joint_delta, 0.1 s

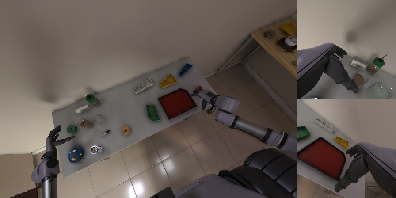R joints -45 57 117 12 -32 46, 315 -443 180, 0 0 -100, 100 0 0, 96, tips 15 -12 123, 26 105 124, 5 106 125, -16 106 122, -40 102 103. L joints -9 34 88 65 -22 30, 499 414 157, 46 -65 -60, -82 -57 0, 96, tips 15 12 123, 26 -105 124, 5 -106 125, -16 -106 122, -40 -102 103. Torso joints 700. Base. Camera 210 -24 927, 33 -16 -93, -43 -90 0

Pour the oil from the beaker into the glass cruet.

R502497501502497496500 L500501500502500499500 B499483500
